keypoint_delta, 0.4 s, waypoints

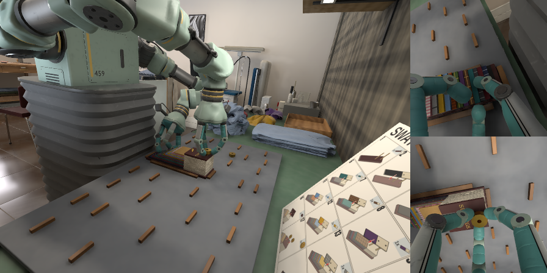R 26 232 537, 0 100 0, 40 0 -92, 20, tips 0 -17 147, 16 9 146, -16 10 146. L -134 280 619, -32 66 -68, -93 -9 36, 10, tips 0 -1 147, 16 -10 109, -16 -9 108. Base. Camera 330, 3 34 94, 100 -8 0

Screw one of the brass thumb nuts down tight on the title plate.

R503501498532501485469501518t500506497i491497496m508495496 L501509499496503505504504502t500507503i500501500m500500500 B500500500
